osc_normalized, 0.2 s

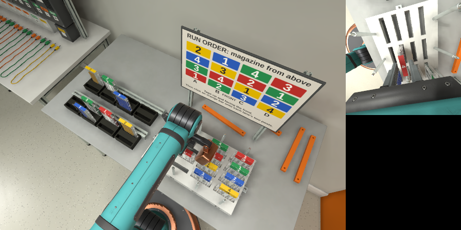R 382 31 150, 0 0 -100, 100 7 0, 29. Base. Camera 154 -116 905, 37 31 -88, 59 -81 -3

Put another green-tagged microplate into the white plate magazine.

[0.038, 0.246, 0.079, 0.000, 0.000, 0.000, 0.47, 0.000, 0.000, 0.000]
